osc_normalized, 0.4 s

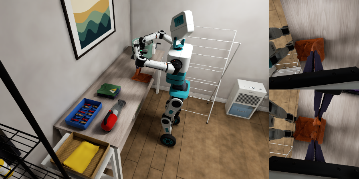R 474 -86 178, 0 16 -99, 100 0 0, 4. L 473 34 179, 0 -15 -99, 100 0 0, 4. Base. Camera -43 1518 1111, 27 -73 -62, -94 -35 0

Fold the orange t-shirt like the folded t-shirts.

[-0.018, 0.002, -0.011, 0.000, 0.000, 0.000, 0.72, -0.012, 0.003, -0.012, 0.000, 0.000, 0.000, 0.70, -0.002, 0.000, 0.000]
